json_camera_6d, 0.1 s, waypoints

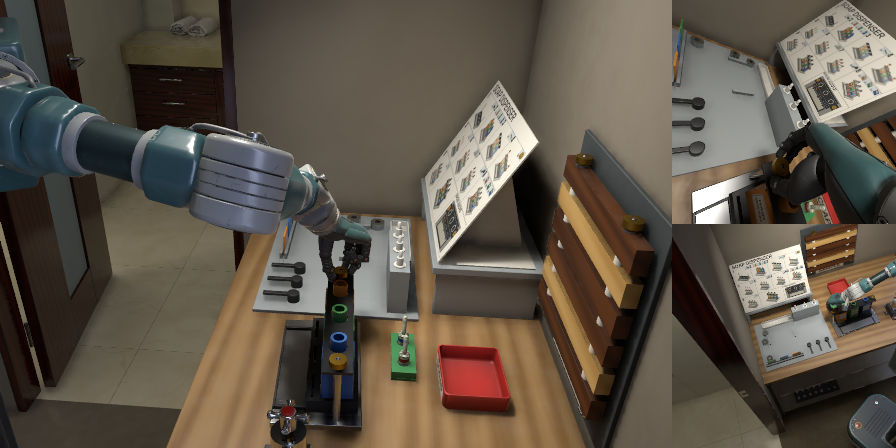R 7 87 1130, -2 89 46, 73 -30 62, 24, tips 15 28 125, 24 67 125, 6 67 126, -10 40 66, -21 39 60. Base. Camera 750, 2 -88 -47
{"arm": {"position": [0.007, 0.087, 1.130], "rotation": [-0.687, -0.345, 0.640, 0.727, -0.301, 0.617], "gripper": 0.024, "thumb": [0.015, 0.028, 0.125], "index": [0.024, 0.067, 0.125], "middle": [0.006, 0.067, 0.126], "ring": [-0.010, 0.040, 0.066], "little": [-0.021, 0.039, 0.060]}, "base": [0.000, 0.000, 0.000]}

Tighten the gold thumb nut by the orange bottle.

{"arm": {"position": [0.008, 0.086, 1.131], "rotation": [-0.720, -0.340, 0.605, 0.694, -0.322, 0.644], "gripper": 0.021, "thumb": [0.015, 0.032, 0.124], "index": [0.024, 0.066, 0.125], "middle": [0.006, 0.065, 0.125], "ring": [-0.010, 0.041, 0.066], "little": [-0.021, 0.039, 0.060]}, "base": [0.000, 0.000, 0.000]}
